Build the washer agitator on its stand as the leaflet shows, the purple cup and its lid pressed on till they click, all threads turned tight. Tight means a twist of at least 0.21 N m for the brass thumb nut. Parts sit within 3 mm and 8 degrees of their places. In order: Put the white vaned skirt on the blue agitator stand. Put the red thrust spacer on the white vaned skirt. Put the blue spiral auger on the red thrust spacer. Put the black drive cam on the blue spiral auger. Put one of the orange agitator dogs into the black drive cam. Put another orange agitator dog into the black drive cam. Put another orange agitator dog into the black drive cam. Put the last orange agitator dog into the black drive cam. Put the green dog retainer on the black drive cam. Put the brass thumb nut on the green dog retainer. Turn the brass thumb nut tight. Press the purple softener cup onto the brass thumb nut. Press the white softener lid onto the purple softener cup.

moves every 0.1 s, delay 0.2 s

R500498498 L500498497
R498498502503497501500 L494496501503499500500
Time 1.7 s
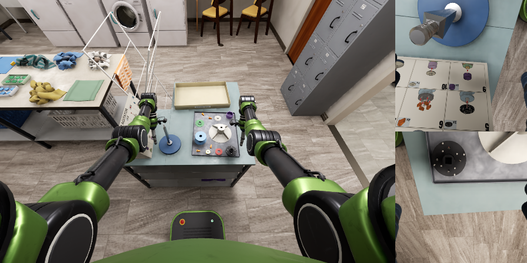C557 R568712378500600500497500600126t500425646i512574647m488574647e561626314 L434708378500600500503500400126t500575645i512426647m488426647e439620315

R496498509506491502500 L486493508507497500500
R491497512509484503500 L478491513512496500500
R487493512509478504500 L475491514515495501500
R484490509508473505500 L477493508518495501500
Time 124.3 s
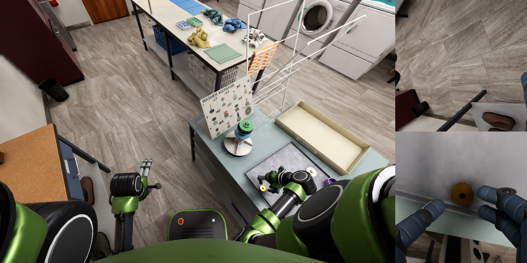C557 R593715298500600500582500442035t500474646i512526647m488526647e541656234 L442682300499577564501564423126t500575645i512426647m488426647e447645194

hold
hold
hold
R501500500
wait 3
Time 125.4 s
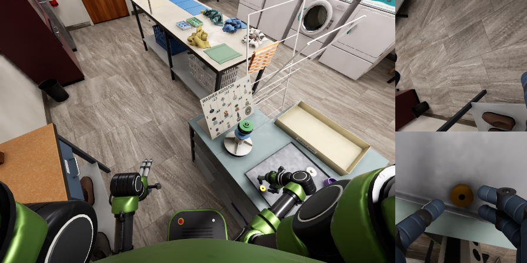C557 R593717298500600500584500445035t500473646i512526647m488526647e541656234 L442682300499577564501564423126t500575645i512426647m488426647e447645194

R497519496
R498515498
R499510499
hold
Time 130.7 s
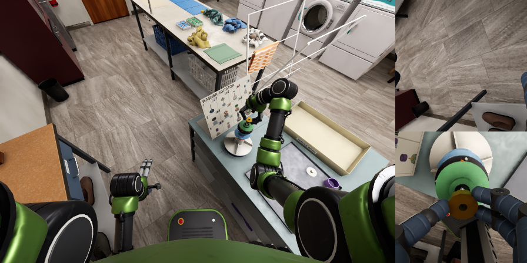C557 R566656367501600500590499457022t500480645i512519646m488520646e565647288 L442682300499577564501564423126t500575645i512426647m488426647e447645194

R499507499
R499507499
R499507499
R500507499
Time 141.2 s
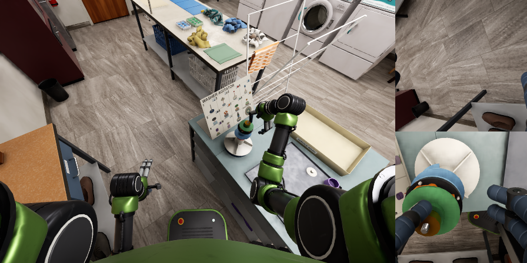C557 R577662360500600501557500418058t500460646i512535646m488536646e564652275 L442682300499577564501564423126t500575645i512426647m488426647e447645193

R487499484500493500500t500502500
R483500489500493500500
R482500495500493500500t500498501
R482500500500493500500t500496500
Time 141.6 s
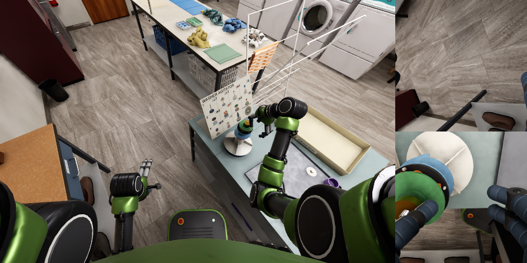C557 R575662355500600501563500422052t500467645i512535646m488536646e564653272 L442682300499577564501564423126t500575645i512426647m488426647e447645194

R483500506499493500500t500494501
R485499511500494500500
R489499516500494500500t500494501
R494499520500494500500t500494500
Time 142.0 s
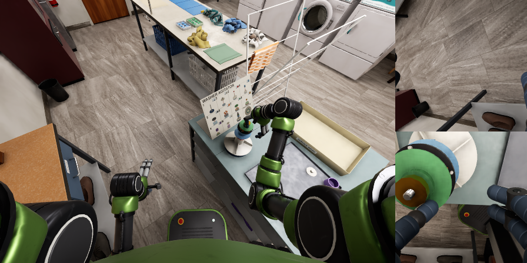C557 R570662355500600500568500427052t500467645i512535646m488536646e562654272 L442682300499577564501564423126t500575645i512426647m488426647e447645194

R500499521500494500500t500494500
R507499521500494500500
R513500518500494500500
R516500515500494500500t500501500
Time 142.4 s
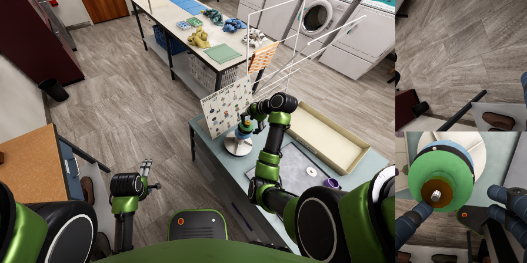C557 R568662361500600500574500432059t500460646i512535646m488536646e563651278 L442682300499577564501564423126t500575645i512426647m488426647e448645194

R512499509t500503500
Rt500504500
R503499500501499500500t500504500
Rt500504500
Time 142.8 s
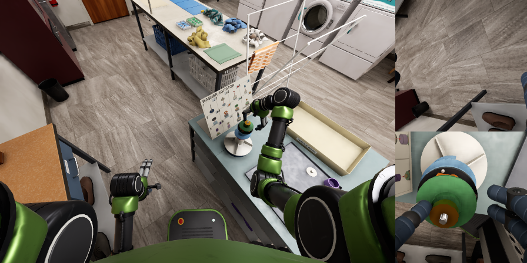C557 R572662365500600500577500436058t500460646i512535646m488536646e565650282 L442682300499577564501564423126t500575645i512426647m488426647e447645193

hold
Rt500504500
R501499499
R507499499500498500500
R513499498500496500500t500504499
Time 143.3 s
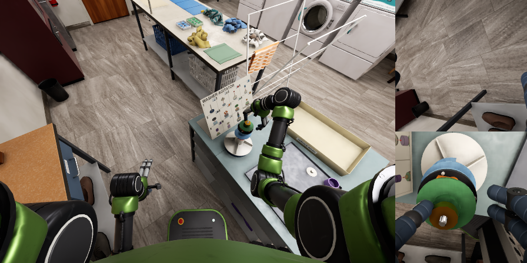C557 R572662365500600500577500437057t500462646i512535646m488536646e566649282 L442682300499577564501564423126t500575645i512426647m488426647e448645193

R517499495500495500500
R518499492500494500500t500505499
R515499487500493500500t500506499
R511499483500493500500
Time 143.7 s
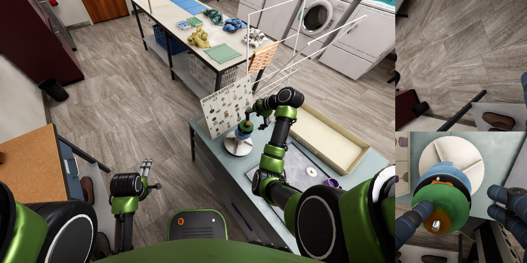C557 R576662365500600501580500439058t500461645i512535646m488536646e567649282 L442682300499577564501564423126t500575645i512426647m488426647e448645193

R505499481500493500500
R499500480499493500500
R493500482499493500500
R489500485500494500500t500498501
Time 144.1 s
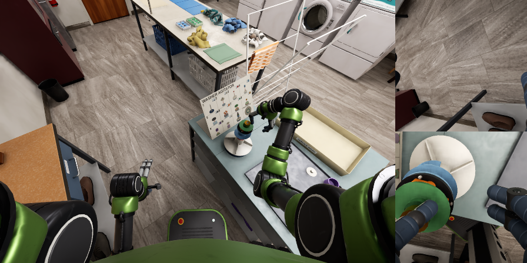C557 R579662361500600501584501445052t500467645i512535646m488536646e568649281 L442682300499577564501564423126t500575645i512426647m488426647e447645193

R485500489500495500500t500497501
R481499493t500495501
R480499498t500495501
R480499504t500494500
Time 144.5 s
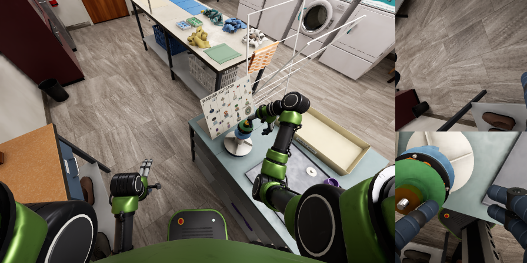C557 R575662356500600500587500451052t500467645i512535646m488536646e566651278 L442682300499577564501564423126t500575645i512426647m488426647e447645194

R483500511t500493500
R487500516
R493500520t500494500
R499499521t500496501
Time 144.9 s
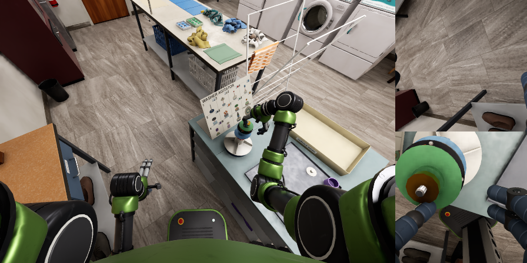C557 R570662358500600500587500452055t500463645i512535646m488536646e565651278 L442682300499577564501564423126t500575645i512426647m488426647e447645194

R507499520
R512499516t500502500
R516499511t500504500
R519499506t500505499
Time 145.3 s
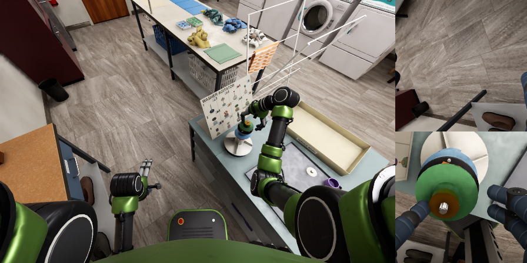C557 R571663365500600500587500451060t500458646i512535646m488536646e566649283 L442682300499577564501564423126t500575645i512426647m488426647e447645194

R519499499t500505499
R519499493t500506499
R517499487t500506500
R513500482t500507500
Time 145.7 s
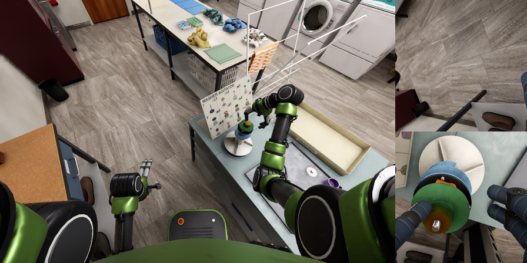C557 R576662366500600500587501451059t500459645i512535646m488536646e568648285 L442682300499577564501564423126t500575645i512426647m488426647e448645193

R506499478
R499499476
R492499477
R487500481
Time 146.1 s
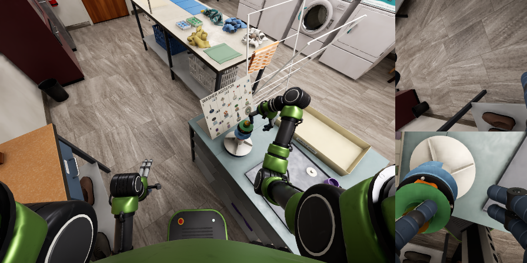C557 R579662361500600501587501451052t500467645i512535646m488536646e568649282 L442682300499577564501564423126t500575645i512426647m488426647e447645193

R483500487t500497500
R481500492t500496500
R480500498t500495500
R481500504t500495500
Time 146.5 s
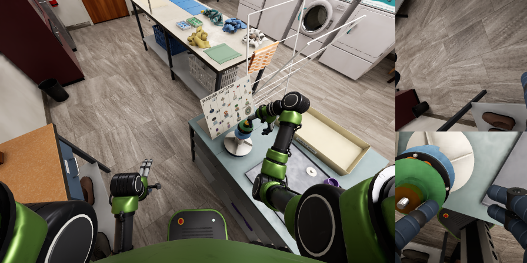C557 R576662357500600500587500451052t500467645i512535646m488536646e567651279 L442682300499577564501564423126t500575645i512426647m488426647e447645194

R483499511t500494500
R487499516t500493501
R493499519
R499500521
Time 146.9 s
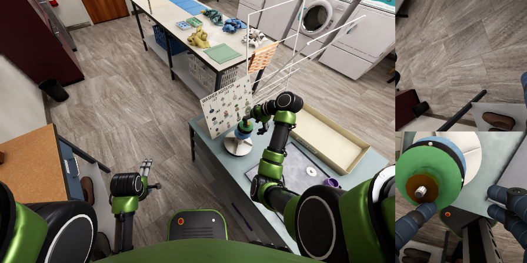C557 R570663358500600500587500451054t500465645i512535646m488536646e565651278 L442682300499577564501564423126t500575645i512426647m488426647e447645194

R507499520
R511500517
R510499510t500502500
Rt500504499
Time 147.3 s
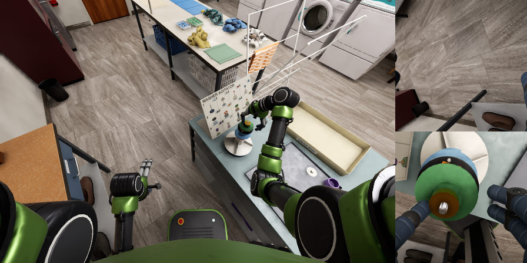C557 R570663364500600500587500451060t500459646i512535646m488536646e565649282 L442682300499577564501564423126t500575645i512426647m488426647e448645194

hold
Rt500504499
Rt500504500
Rt500505500
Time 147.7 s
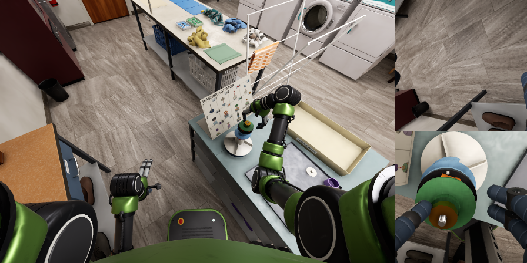C557 R572663366500600500587500451058t500461645i512535646m488536646e567648285 L442682300499577564501564423126t500575645i512426647m488426647e448645193

R502499499
R507499500t500505500
R513499500
R518499497
R519499492
R517500486t500506499
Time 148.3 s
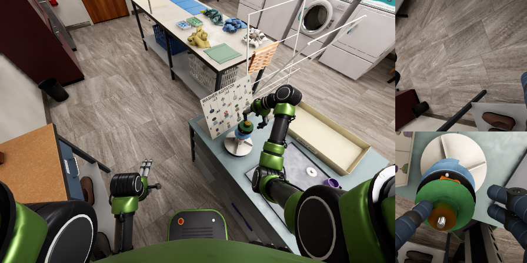C557 R574663367500600500587500451058t500461646i512535646m488536646e567648285 L442682300499577564501564423126t500575645i512426647m488426647e448645193

R513500481
R506500478t500505499
R499499477t500503500
R492500478t500500501
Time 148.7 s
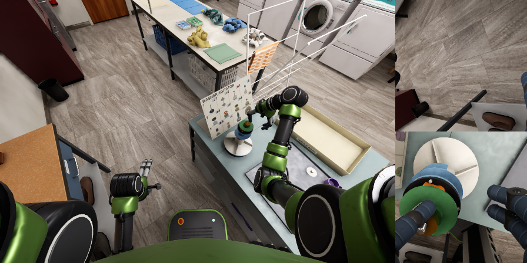C557 R579663364500600501587501451054t500465645i512535646m488536646e569648283 L442682300499577564501564423126t500575645i512426647m488426647e447645193

R488499482t500497501
R484500487t500496500
R481500492t500495500
R480500499t500495500
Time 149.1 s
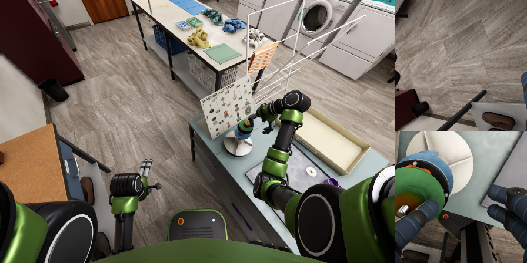C557 R578662358500600501587500451051t500467645i512535646m488536646e568650279 L442682300499577564501564423126t500575645i512426647m488426647e447645194

R480500504
R483499511t500494500
R487499516t500493500
R493499519
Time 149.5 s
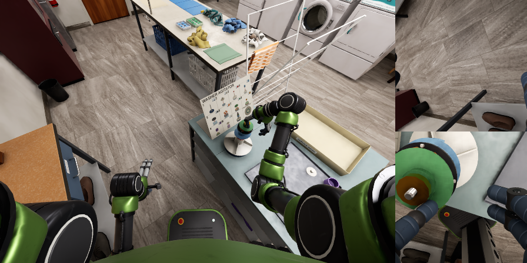C557 R572663357500600500587500451052t500466645i512535646m488536646e565651278 L442682300499577564501564423126t500575645i512426647m488426647e447645194

R498499521t500496501
R497499518
R493500513500499500500t500498500i500496500m500496500
R489499509500492499500t500499500m500495500
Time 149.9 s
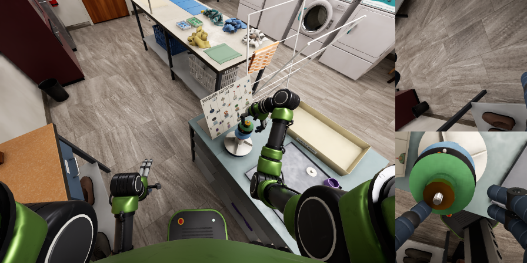C557 R569663363500600500587500451060t500459645i512535646m488536646e565649282 L442682300499577564501564423126t500575645i512426647m488426647e448645194

R488499506501484499500i500496501
R491499504501485499500i500496500m500495500
Ri500495500m500495500
Ri500495500m500495500
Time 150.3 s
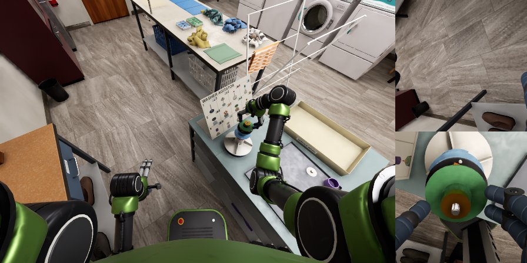C557 R567663366500600500590500457057t500458646i512532646m488532647e564648285 L442682300499577564501564423126t500575645i512426647m488426647e447645194

R500499500500498500500t500503500i500499500m500499500
R500499499t500508499i500497499m500497499
Rt500507500i500499500m500499500
Rt500512500i500494500m500495500
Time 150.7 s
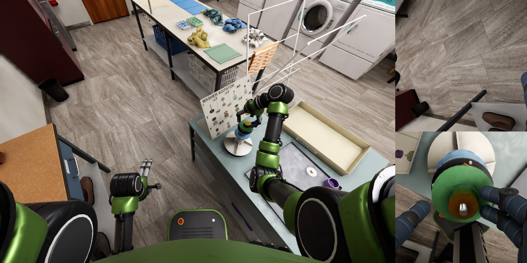C557 R566663366501600501594499465052t500458646i512527646m488527647e564648286 L442682300499577564501564423126t500575645i512426647m488426647e447645194

Rt500512500i500489500m500489500
Rt500512500i500489500m500489500
Rt500512500i500489500m500489500
Rt500512500i500502500m500502500
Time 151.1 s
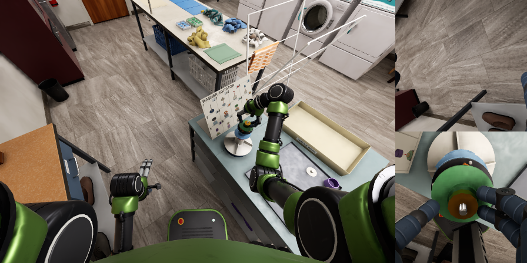C557 R566663366501600500594499466035t500470645i512523646m488523646e565648286 L442682300499577564501564423126t500575645i512426647m488426647e447645194

Rt500501499i500498499m500497499
Rt500509495i500490496m500490496
Rt500517491i500480492m500480492
R500499499500504500500t500521490i500477491m500478491
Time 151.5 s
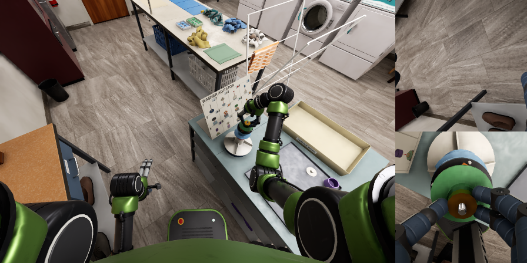C557 R566662367501600501594500466024t500479646i512521647m488520647e564648286 L442682300499577564501564423126t500575645i512426647m488426647e447645194

R500499499500522500500i500479492
R500499499500542500500t500521491
R500498499500559500500
R500498499501565500500
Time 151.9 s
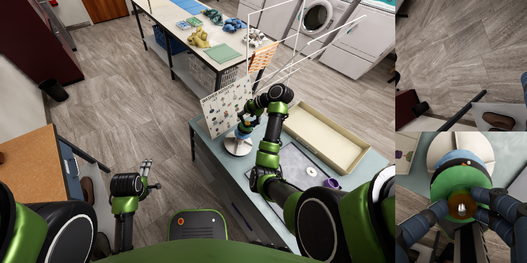C557 R566663366501600500592499461021t500480644i512518646m488517646e564648285 L442682300499577564501564423126t500575645i512426647m488426647e447645194

R500498499501558500500
R500498499501547500500
R500498499501534500500
R500498499501524500500t500516494i500485495m500485495
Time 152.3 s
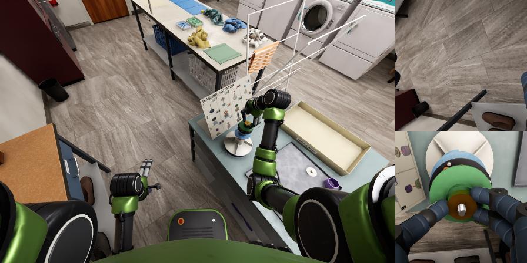C557 R566663366501600499550498414021t500480644i512518646m488517646e561651279 L442682300499577564501564423126t500575645i512426647m488426647e447645194

R500498499501514499500t500506498i500495498m500495498
Rt500499500i500501500m500501500
Rt500498500i500502500m500502500
R500499500500501500500t500498500i500502500m500502500
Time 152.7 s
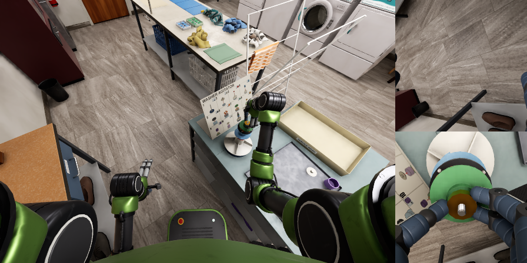C557 R566663366500600499521499402022t500479644i512518646m488518646e559652277 L442682300499577564501564423126t500575645i512426647m488426647e447645194

hold
Rt500499500
Rt500501499i500500499m500500499
R500499499500497500500t500502500
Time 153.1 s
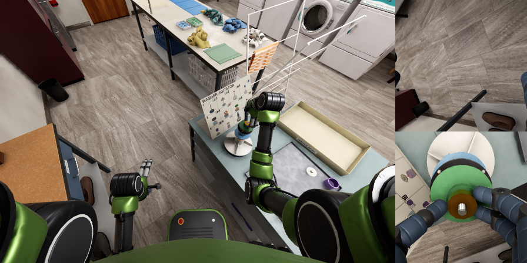C557 R566663367501600499519499402027t500477644i512521647m488521647e559652277 L442682300499577564501564423126t500575645i512426647m488426647e447645194

R500499499500481500500
R499499498500462500500t500501500
R499499498500447500500
R499499499500440500500
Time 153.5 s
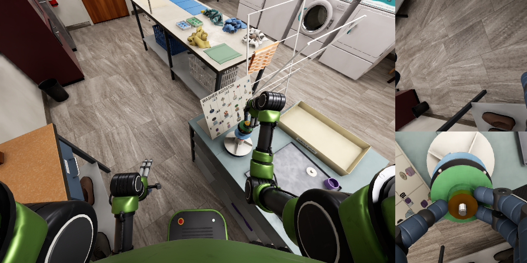C557 R566663367501600499533499406026t500478644i512521646m488521646e560652278 L442682300499577564501564423126t500575645i512426647m488426647e448645194

R499499499501438501500
R499499499501440501500t500498501i500498501m500497501
R499499499501456501500i500494501m500494501
Rt500507498i500494498m500495498
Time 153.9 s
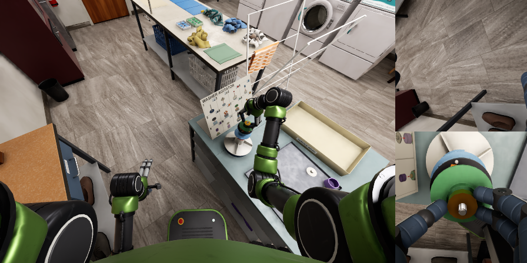C557 R566663366502600500584499445027t500477644i512522646m488521646e563649283 L442682300499577564501564423126t500575645i512426647m488426647e447645194

Rt500517494i500488495m500488495
R499499500500497500500t500524490i500483493m500484493
Rt500518492i500485494m500486494
R500498500500501500500t500520492i500483494m500483494
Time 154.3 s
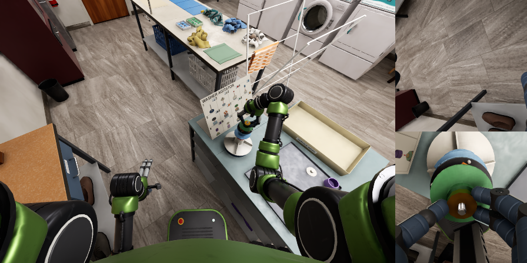C557 R566663366501600501594499465022t500480644i512519646m488518646e564648286 L442682300499577564501564423126t500575645i512426647m488426647e447645194

R500498500500510500500t500521491i500482493m500482493
R500498500500519500500
R500498499500527500500
R500498499501531500500t500518493i500484494m500483494
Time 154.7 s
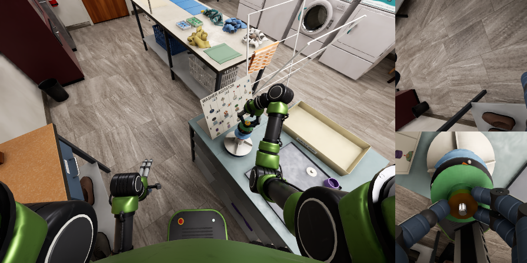C557 R566663366501600500592499461020t500481643i512519646m488518646e564648286 L442682300499577564501564423126t500575645i512426647m488426647e447645194

R500498499501532500500t500516494i500486495m500485495
R500498499501533500500t500513496i500487496m500487496
R500498499500532500500
R500498499500532500500t500514495
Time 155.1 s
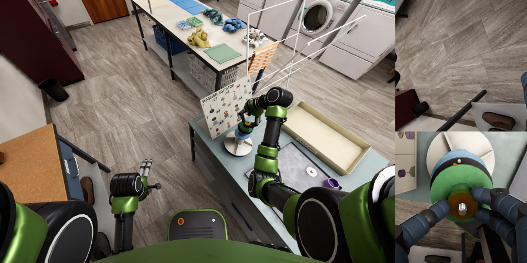C557 R566663366501600500575499434021t500481644i512519646m488518646e563650282 L442682300499577564501564423126t500575645i512426647m488426647e447645194

R500498500500532500500
R500499499501532500500
R500499499501531500500
R500499499501529500500t500511496i500491497m500491497
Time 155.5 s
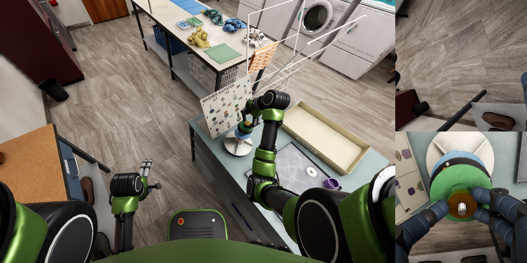C557 R566663366501600499548499412021t500480644i512518646m488518646e561651279 L442682300499577564501564423126t500575645i512426647m488426647e447645194

R501498499500521500500t500504499i500497499m500497499
R501498499500509500500t500499500i500501500m500501500
R501499499500486499500t500498500i500502500m500502500
R500499499500464499500t500498500i500503500m500502500
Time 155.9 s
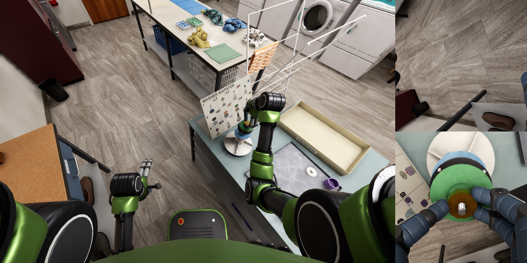C557 R566663366500600499521499402022t500479644i512519646m488519646e559652277 L442682300499577564501564423126t500575645i512426647m488426647e447645194

R500499499500447500500
R499499500500440500500i500501500m500501500
R499499500500437501500
R498499499500440501500t500498501i500496500m500496500
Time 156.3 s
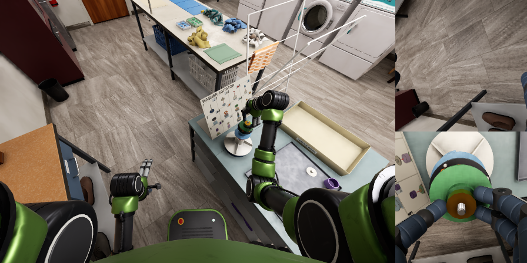C557 R566663366502600499554498416028t500476645i512522646m488521647e561651279 L442682300499577564501564423126t500575645i512426647m488426647e448645194

R499499499501456501500i500490500m500495500
R499499499501474501500i500497500m500499500
Rt500506498i500497498m500496498
R499499500500497500500t500515495i500492496m500490496
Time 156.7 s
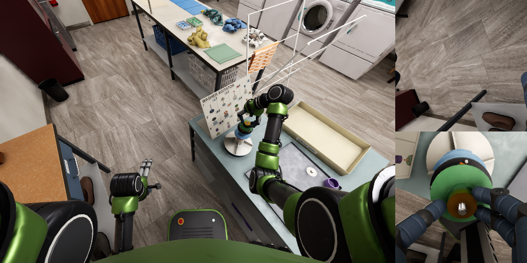C557 R566663366501600500592499460027t500475645i512519647m488520647e564648285 L442682300499577564501564423126t500575645i512426647m488426647e447645194

Rt500523491i500484493m500483493
R499498500500502500500t500522491i500483493m500481493
R499498499500510500500t500521491i500482493m500479492
R499498499500519500500t500518493i500484494m500481493
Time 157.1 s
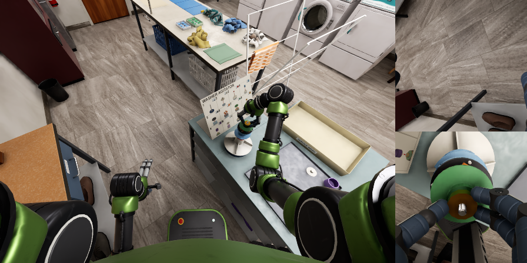C557 R566663366501600500594499465022t500480644i512518646m488519646e564648286 L442682300499577564501564423126t500575645i512426647m488426647e447645194

R499498499500527500500t500521491i500482493m500479492
R499498499500531500500
R499498499501532500500
R499498499501530500500
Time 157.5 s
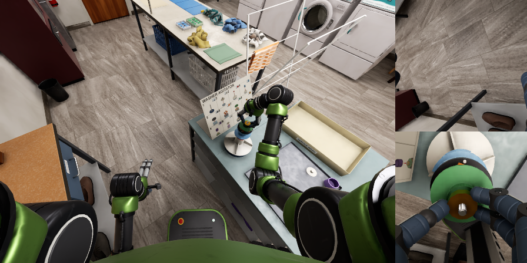C557 R566663366501600500585499448021t500480644i512518646m488519646e564649284 L442682300499577564501564423126t500575645i512426647m488426647e447645194

R499498498501522500500
hold
hold
R499498499500502500500
